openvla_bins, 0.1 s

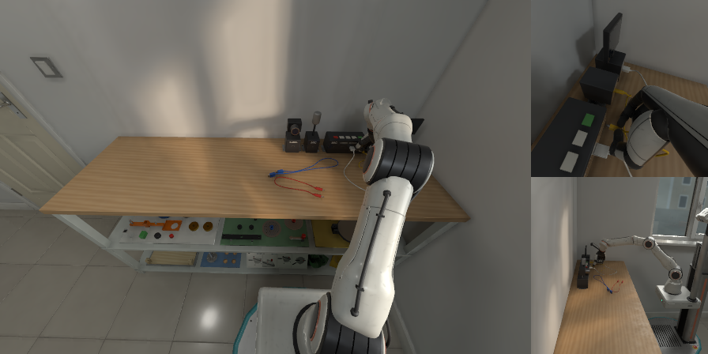R 501 -127 936, -22 38 90, 95 28 11, 0, tips 25 52 155, 26 78 157, 9 64 89, -14 61 80, -31 59 73. Base. Camera 614, 0 -71 -71

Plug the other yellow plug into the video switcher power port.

128 128 129 128 126 124 1 128 128 128 128 128 128 128 128 128 128 128 128 128 128 128 128 128 128
